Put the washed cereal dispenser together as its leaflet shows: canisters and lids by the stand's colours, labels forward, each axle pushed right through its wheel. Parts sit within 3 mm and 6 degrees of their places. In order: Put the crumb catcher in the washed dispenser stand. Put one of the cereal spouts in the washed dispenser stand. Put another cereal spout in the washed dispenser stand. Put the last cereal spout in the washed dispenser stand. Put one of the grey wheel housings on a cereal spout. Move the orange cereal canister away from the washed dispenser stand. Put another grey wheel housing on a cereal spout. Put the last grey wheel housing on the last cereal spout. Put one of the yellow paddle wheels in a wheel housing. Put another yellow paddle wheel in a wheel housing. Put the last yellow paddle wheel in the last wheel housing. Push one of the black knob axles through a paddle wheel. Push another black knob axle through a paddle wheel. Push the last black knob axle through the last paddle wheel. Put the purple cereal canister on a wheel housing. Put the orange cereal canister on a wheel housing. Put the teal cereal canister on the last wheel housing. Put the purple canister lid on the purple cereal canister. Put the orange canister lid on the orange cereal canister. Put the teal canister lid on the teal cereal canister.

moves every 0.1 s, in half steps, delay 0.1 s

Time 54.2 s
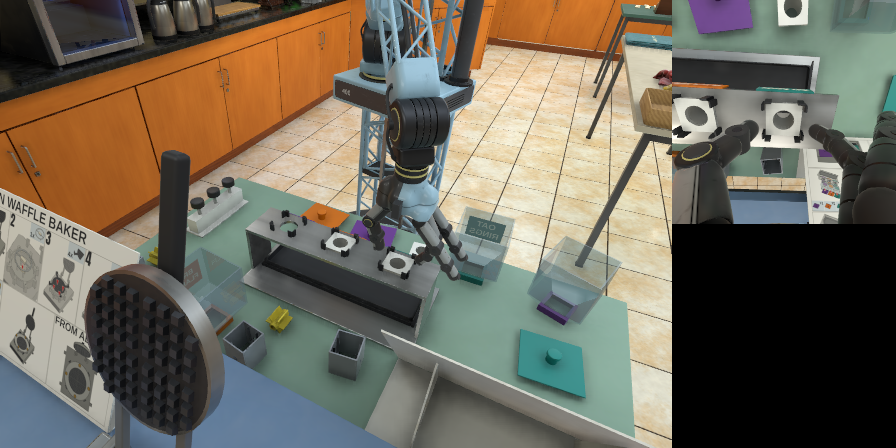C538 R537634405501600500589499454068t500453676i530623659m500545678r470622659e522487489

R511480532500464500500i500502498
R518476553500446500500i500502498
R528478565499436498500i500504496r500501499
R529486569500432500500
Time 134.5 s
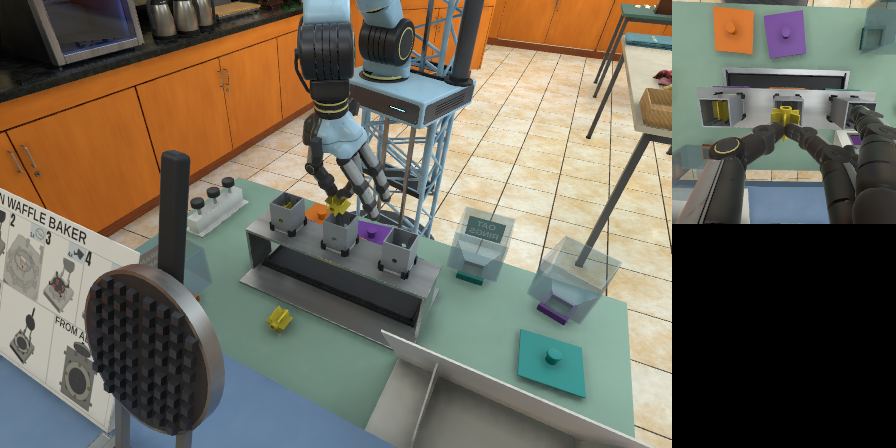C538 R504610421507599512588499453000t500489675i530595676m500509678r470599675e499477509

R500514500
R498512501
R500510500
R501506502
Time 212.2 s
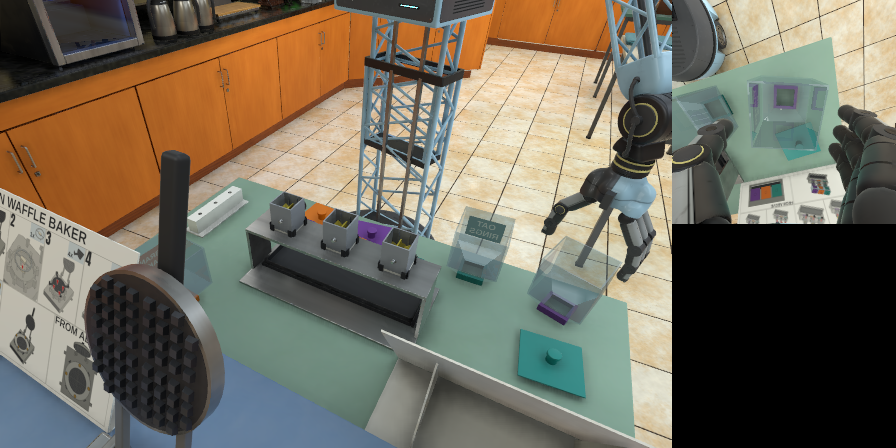C538 R635631406500600500568500426138t500418676i530579678m500579678r470579678e606474476

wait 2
R500502500
R502516499
R501534498
R501546498
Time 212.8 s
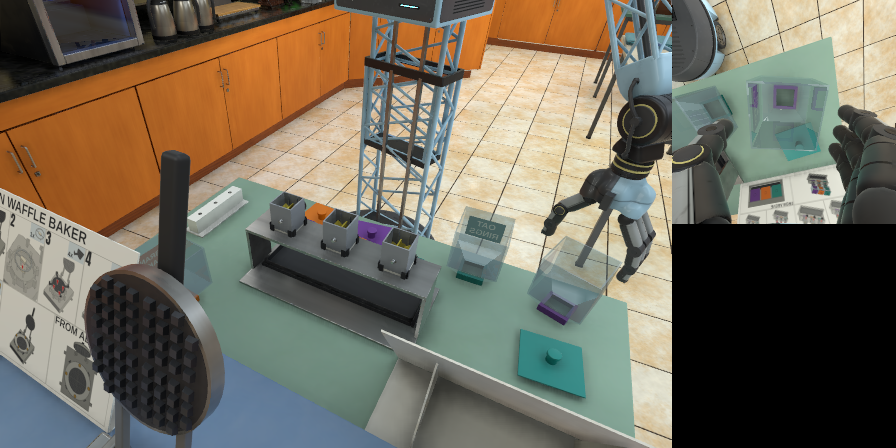C538 R635633406500600500567500426138t500418676i530579678m500579678r470579678e606477476

R499548498t500502500i500497501m500499500r500499500
R500542500i500498501m500499500
R501534502t500507501i500496501m500497500r500497500
R500518500t500501500i500499500m500498500
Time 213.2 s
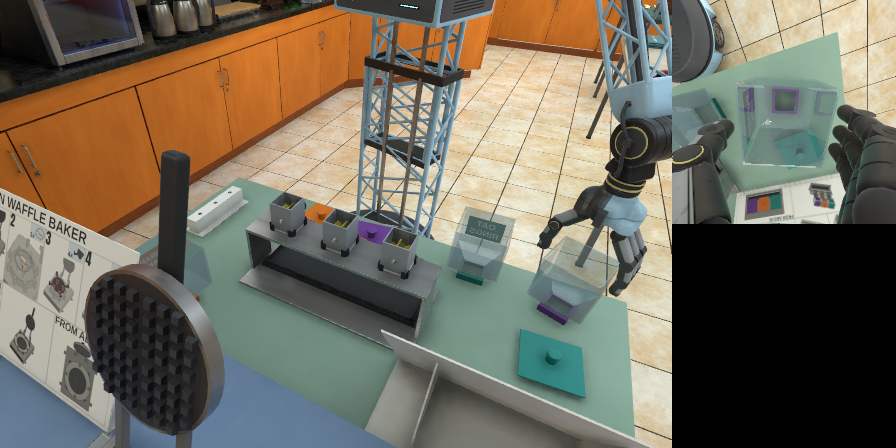C538 R635641405500600500567500426136t500420676i530578678m500579678r470579678e606484474

Rt500503501i500498500
Rt500508502i500495501m500496501r500496501
Rt500499500i500501500m500500499r500499500
R501500502t500503500i500499500m500497500r500497500
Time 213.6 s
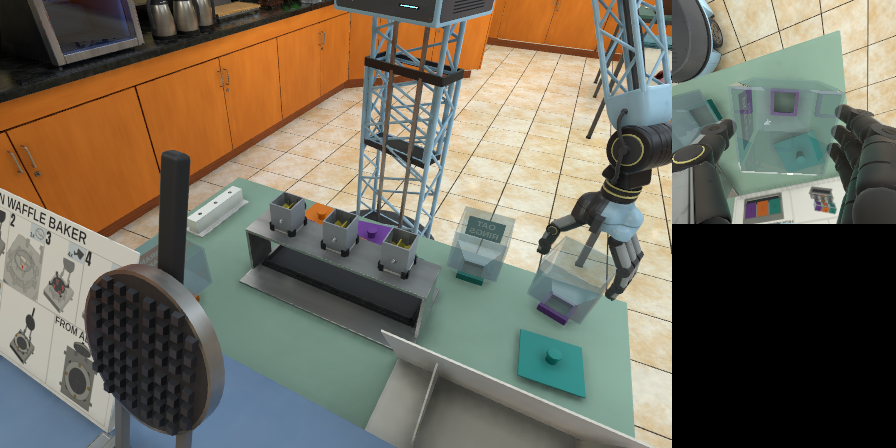C538 R635644405500600500567500426127t500425677i530574679m500575679r470575679e606486474

Rt500498498i500500499m500499499r500499499
Rt500503499i500495500m500496500r500496500
Rt500505499i500492500m500493500r500493500
Rt500509500i500490500m500491500r500491500
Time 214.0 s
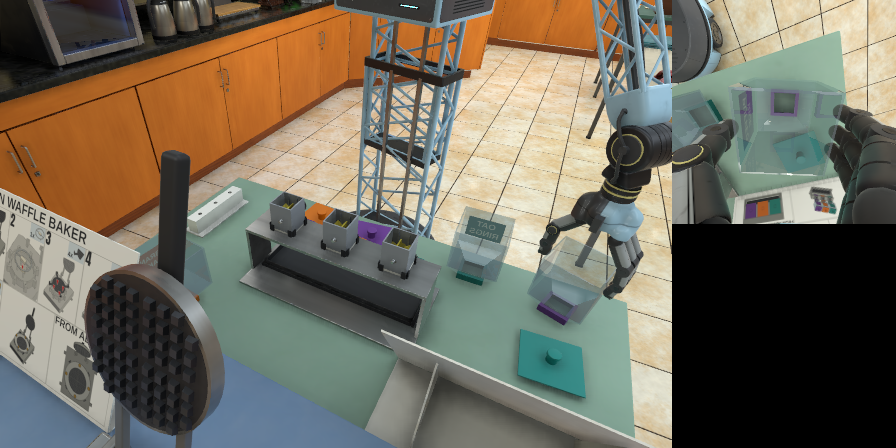C538 R635644405500600500567500426121t500427676i530571679m500571678r470571678e607486474

Rt500509500i500490500m500489500r500490500
Rt500502501i500501500m500499500r500499500
Rt500511502i500498501m500497501r500497501
Rt500520502i500494501m500493501r500493501
Rt500520501i500491501m500491501r500491501
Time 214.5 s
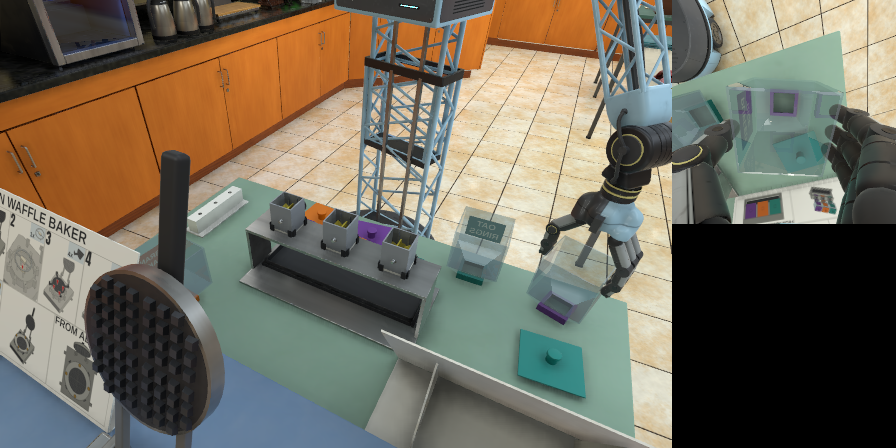C538 R635644406500600500567500426116t500429677i530569679m500568678r470568678e607486474

Rt500521501i500487501m500487501r500487501
hold
R498496501
R496472499500502500500
R491444498500506500500e499452511
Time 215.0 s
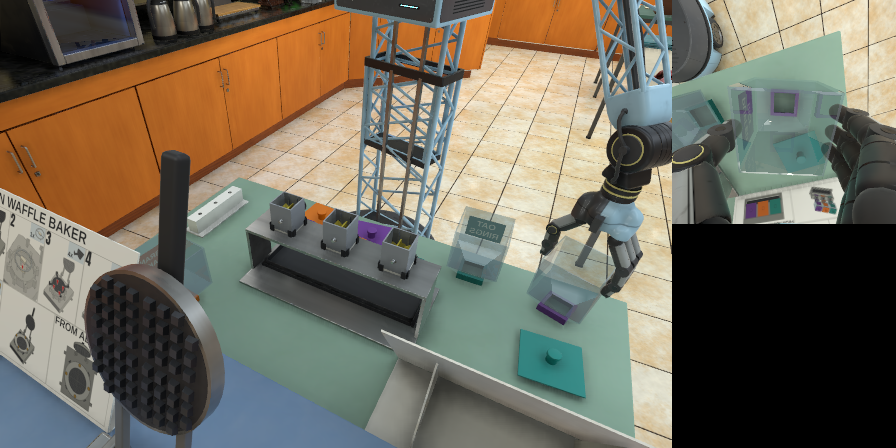C538 R635644406500600500567500426115t500430677i530568679m500568678r470568678e607486474

R476412496499512498500e491424513
R454398500500516500500e476408511
R433394497500518500500e466402511
R421404499502520499500
